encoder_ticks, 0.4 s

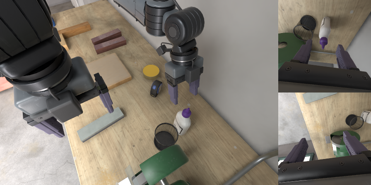R joints 31 -12 -25 74 11 -107 17, 551 -5 1216, 0 0 -100, 0 100 0, 94. L joints 10 -3 7 85 4 -76 -14, 557 274 1086, 32 -2 -95, 5 100 0, 64. Torso joints 771. Camera 721 44 1478, -52 24 -82, 48 87 -5
2403,1908,1758,2889,2176,826,2244,94,2164,2014,2127,3013,2093,1183,1891,64,771

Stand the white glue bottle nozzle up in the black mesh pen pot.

2403,1908,1758,2889,2176,826,2244,94,2191,2014,2134,2935,2085,1239,1888,64,771
